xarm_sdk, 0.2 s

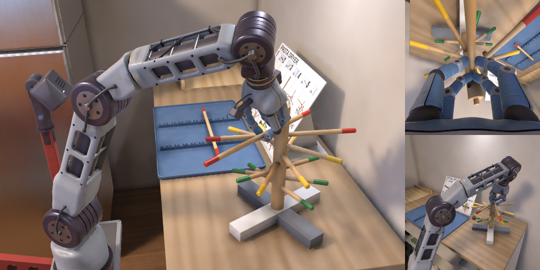R 808 -156 282, 23 33 -92, -58 80 15, 7, tips 19 -12 146, 18 11 146, -18 5 147, -18 -6 147. Camera 568 -958 722, 10 87 -48, 99 -13 -4
arm.set_servo_cartesian([807.7, -155.9, 282.1, 171.0, 22.0, -147.7])
arm.set_gripper_position(47)
arm.move_thumb(18.7, -12.0, 146.2)
arm.move_index(18.4, 11.0, 145.7)
arm.move_middle(-18.4, 4.8, 146.6)
arm.move_ring(-18.4, -6.2, 146.9)

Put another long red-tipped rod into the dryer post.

arm.set_servo_cartesian([812.3, -152.5, 282.1, 170.9, 22.2, -147.7])
arm.set_gripper_position(0)
arm.move_thumb(18.7, -4.5, 143.1)
arm.move_index(18.4, 1.4, 142.1)
arm.move_middle(-18.4, -8.7, 140.0)
arm.move_ring(-18.4, 7.4, 140.9)
